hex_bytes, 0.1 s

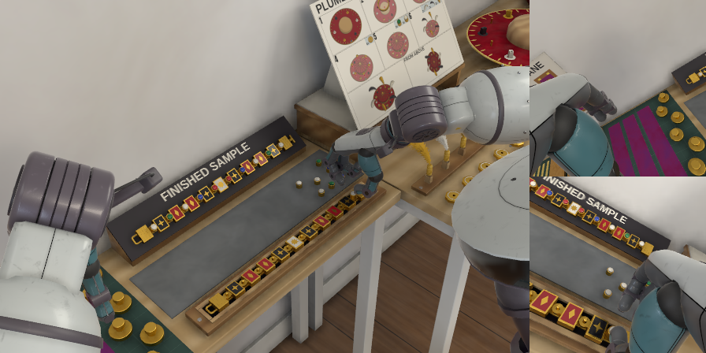R 139 872 987, -8 99 -8, -70 0 72, 11, tips 24 36 133, 26 80 135, 9 54 92. L -280 610 531, 0 100 0, 73 0 -69, 119, tips 22 14 152, 30 -130 154, 6 -130 154. Base. Camera 1689, -3 64 76, 100 5 0

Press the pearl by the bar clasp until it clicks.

7FB819831800800800E79800800800800800800800800800800800800800800800000800800800800800800800800800800800800
